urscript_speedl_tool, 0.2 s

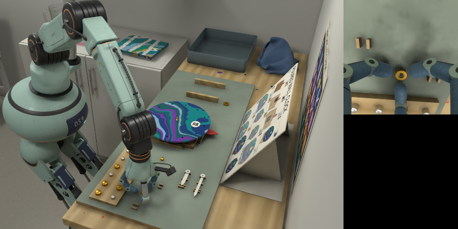R -76 815 736, 1 100 -1, -70 0 -71, 26, tips 0 -21 133, 18 10 133, -18 11 133. Base. Camera 836, 1 58 82, 100 -2 0

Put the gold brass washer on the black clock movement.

speedl(in_tool([0.000, 0.000, 0.000, 0.00, 0.00, 0.00]), a=5)
rq_move(210)
set_thumb([0.000, 0.019, 0.002])
set_index([-0.006, -0.004, -0.001])
set_middle([0.008, -0.007, 0.001])
set_base([0.000, 0.000, 0.00])
